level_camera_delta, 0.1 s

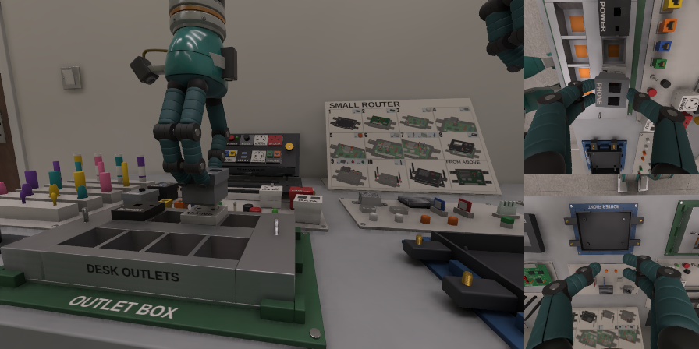R 264 -82 202, 0 100 0, -99 0 11, 30, tips 0 -24 146, 12 23 147, -12 23 147. L -70 34 260, 0 100 0, 21 0 98, 39, tips 0 28 145, 12 -28 146, -12 -28 146. Base. Camera 133, 0 16 99, 100 0 0

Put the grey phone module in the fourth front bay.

R500500500500500500501t500500500i500500500m500500500 L522501453499496500485t500482494i500514496m500514496 B500500500
